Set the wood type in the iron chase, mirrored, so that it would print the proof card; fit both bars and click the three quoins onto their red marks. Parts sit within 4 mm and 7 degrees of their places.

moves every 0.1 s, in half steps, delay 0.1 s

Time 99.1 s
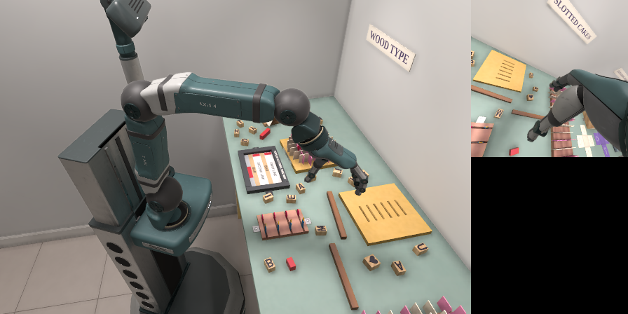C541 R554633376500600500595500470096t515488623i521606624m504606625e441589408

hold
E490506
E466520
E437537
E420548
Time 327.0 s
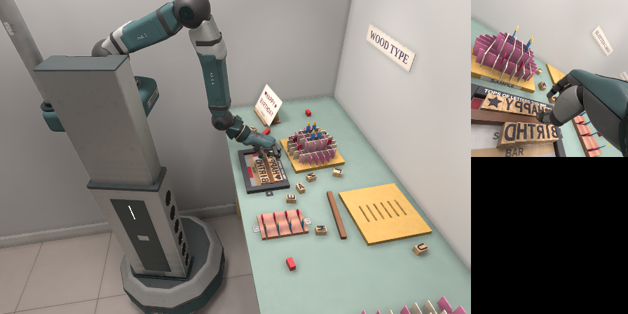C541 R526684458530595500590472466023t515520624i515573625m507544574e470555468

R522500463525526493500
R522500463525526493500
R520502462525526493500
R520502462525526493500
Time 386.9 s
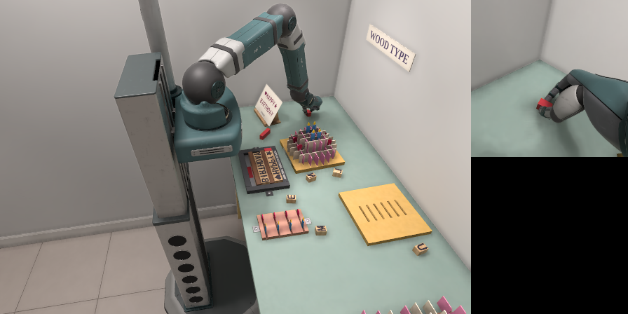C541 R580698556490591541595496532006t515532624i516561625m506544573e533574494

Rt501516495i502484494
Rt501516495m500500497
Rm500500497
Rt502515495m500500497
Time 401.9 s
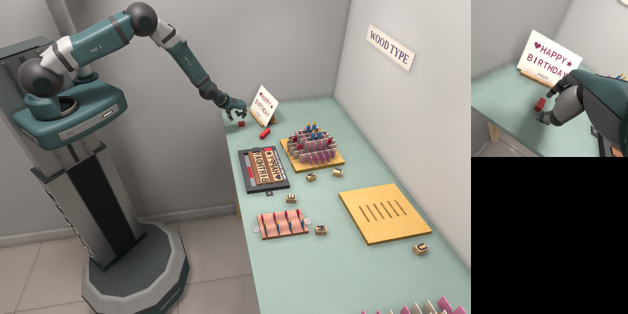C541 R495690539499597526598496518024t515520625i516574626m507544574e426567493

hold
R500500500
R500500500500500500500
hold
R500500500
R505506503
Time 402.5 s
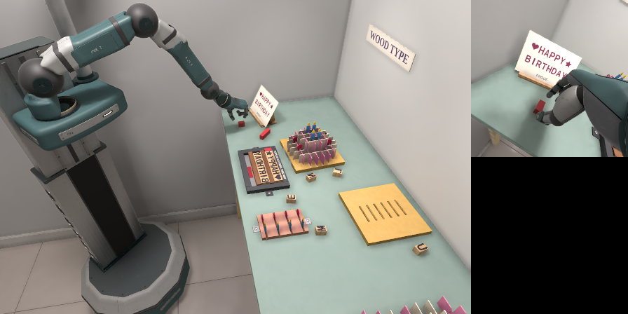C541 R496690539499596527598496517024t515520625i516574626m507544574e426568493

R513516507
R513528507
R508536504t500505500i499495500
R503530500t500507499i500494499
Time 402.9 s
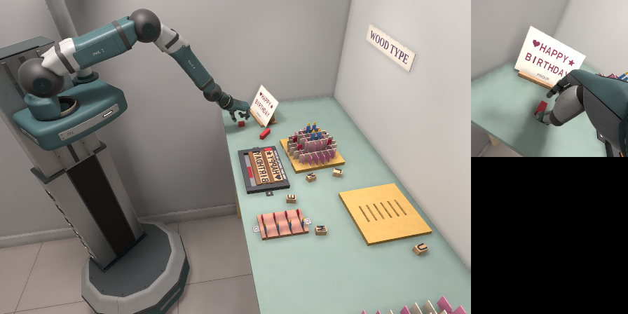C541 R498694540499596527598496517024t515520625i515574626m507544574e427572494

R500518500t500504500i500496500
R500508500502502499500t501507499i501493499
Rt501512497i501487497m500500497
Rt501515496i502485496
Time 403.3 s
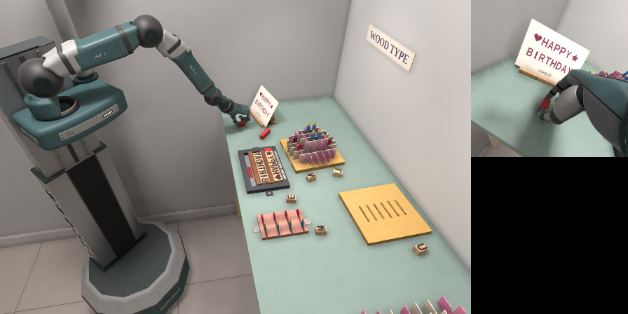C541 R499698540499596527598496517015t515526624i515568625m507544574e428576494

R500502500t500510497i501490497m500500497
R500504500t500506499i501493499m500500497
R500504500498498501500t500504499i500496499m500500497
R500504500494494499500t500503500i500497500m500500497
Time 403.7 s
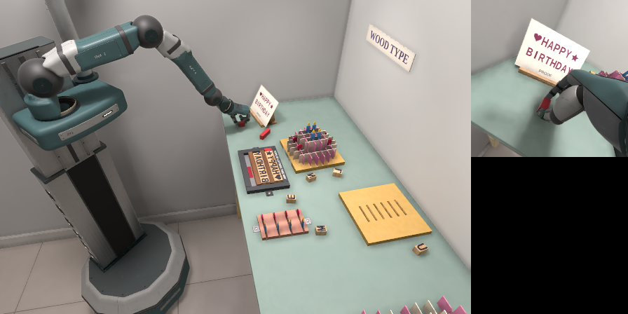C541 R499698540500596527599496517014t515527624i515567625m507544569e428577494

R500504500490490497500t500502500i500498500m500500497
R500504503485482497500t500501500i501499500m500500499
R498502504481476495500m500500501
R498500504479474493500t499500500m500500503
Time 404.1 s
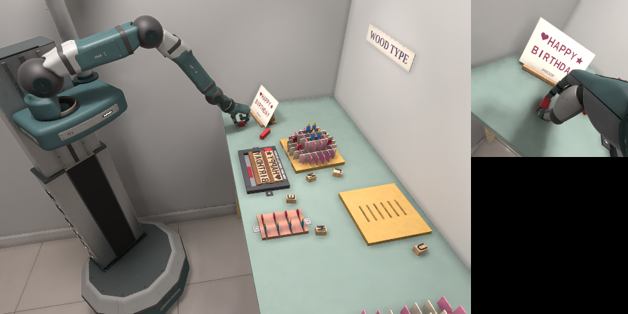C541 R499698540499598521597496525015t515526624i515568626m507544566e428577495

R498500504481474492500i499499500
R500500503484478492500m500500502
R500500503488482494500m500500502
R500500503493490498500
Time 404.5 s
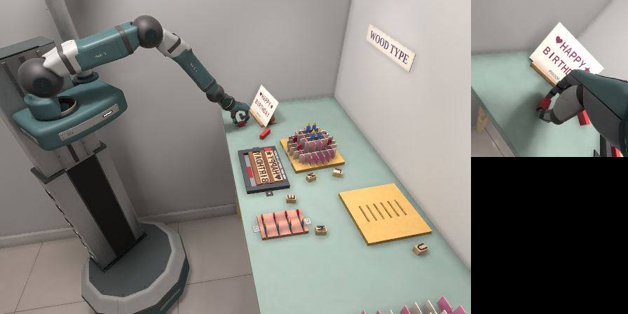C541 R499699541502600506590496544016t515525624i515568626m507544570e427577495

Rm500500502
Rt500502500i500498500
Rt501504499i501496499
Rt501509498i501491498m499500500
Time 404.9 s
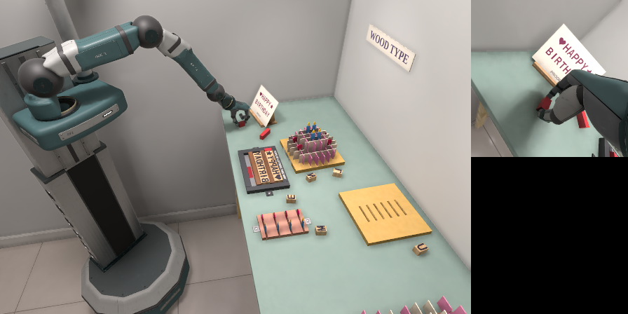C541 R499699541502600504588496546016t515526624i515568626m507544571e427577496

Rt501515496i502485495m500500497
Rt502519495i503482494m500500497
R499498498m500500497
R500486497m500500497
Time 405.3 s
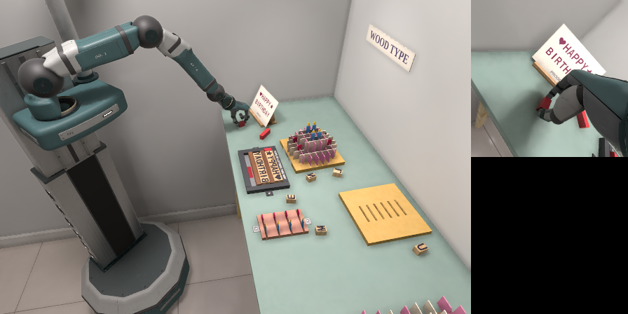C541 R499699541502600504589496546013t515527624i516566625m507544569e427577496

R504472492i502483495m500500497
R514464466500506500500m500500497
R524462437500512500500
R532470415500516500500m500501498
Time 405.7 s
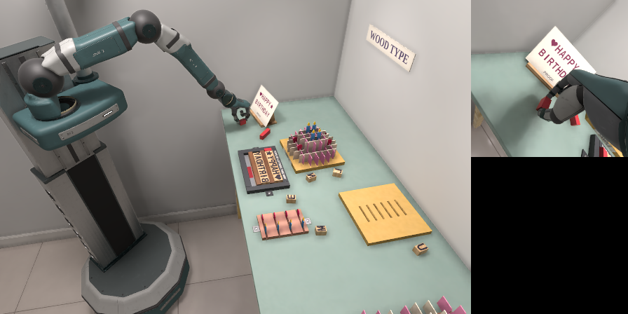C541 R500693536503600504590496544013t515527624i516566625m507544565e427573494

R533480410500516500500
R526488423500514500500
R518492442498510501500
R509496467
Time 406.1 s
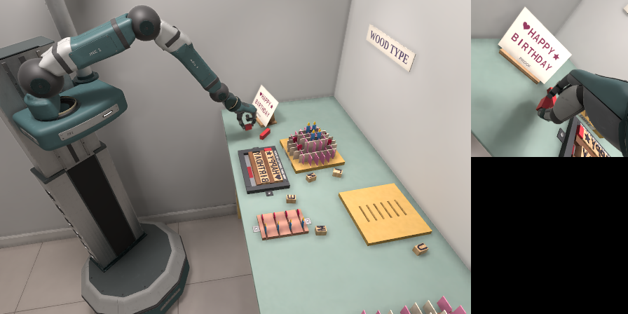C541 R506689519503600504594496534013t515527624i516566625m507545564e430567485

hold
hold
hold
hold
hold
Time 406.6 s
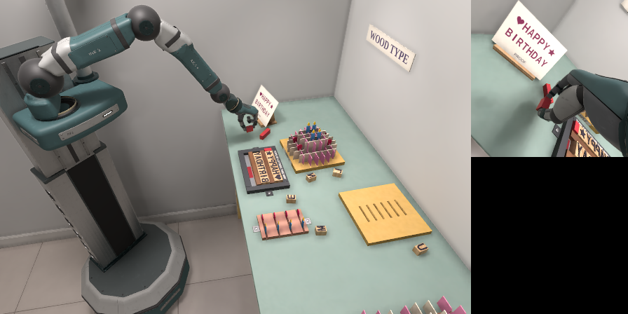C541 R507689517503600503594496533013t515527624i516566625m507545564e430567483

R502500499
hold
hold
hold
R501496489502502499500
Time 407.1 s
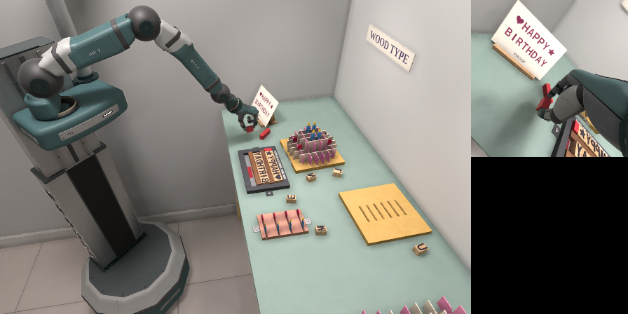C541 R507689516503600503594496533013t515527624i516566625m507545564e430567483

R506492475502506499500
R511492453502508499500
R514496435500512500500
R514500422500514500500
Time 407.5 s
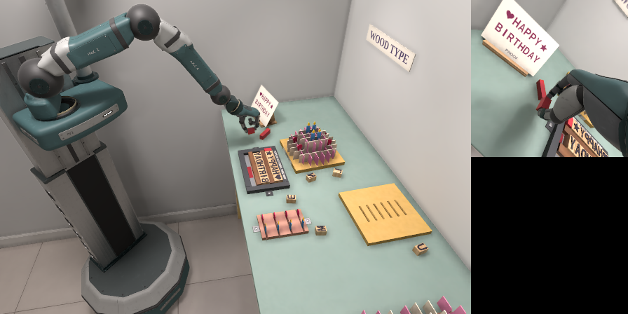C541 R509688510504600504596495528013t515527624i516566625m507545564e431566480

R514500418500514500500
R512498419500514500500
R510498426500512500500
R505500442500510500500
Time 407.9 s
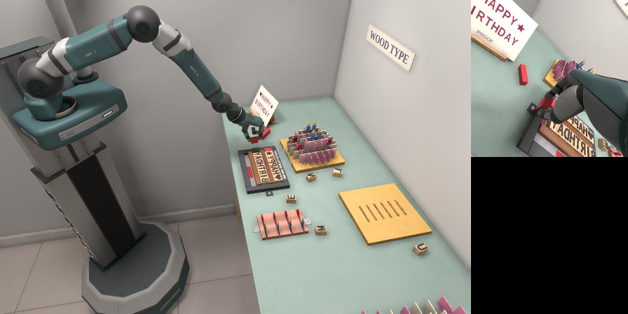C541 R512687493504600504598495518013t515527624i516566625m507545564e433564472

R504500461500506500500
R502500480
hold
R500500497500500500500
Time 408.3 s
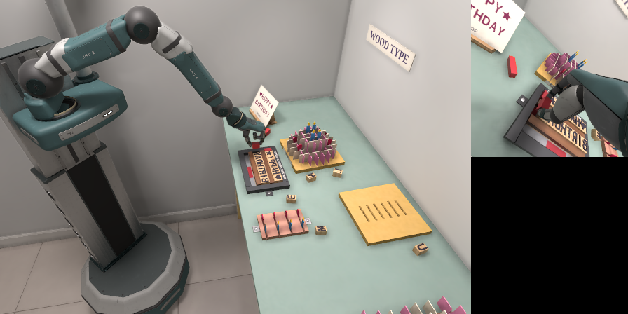C541 R512688486504600503599495514013t515527624i516566625m507545564e433564468

hold
hold
R500506500
R500514500498498501500
